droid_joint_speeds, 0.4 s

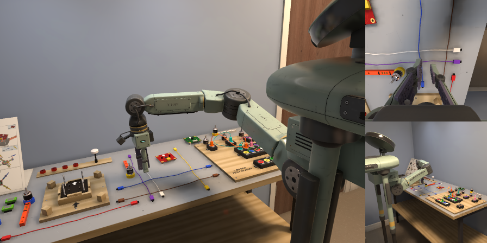R joints 5 109 -91 82 -71 94 -13, 681 336 81, -1 -4 -100, -100 1 1, 19. Torso joints 591. Base. Camera -175 512 539, 88 -35 -31, -39 -92 -5

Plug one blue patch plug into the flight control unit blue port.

[-0.42, -0.14, -0.12, -0.49, -0.10, -0.07, -0.08, 0.84, 0.000, 0.000, 0.000, 0.000]
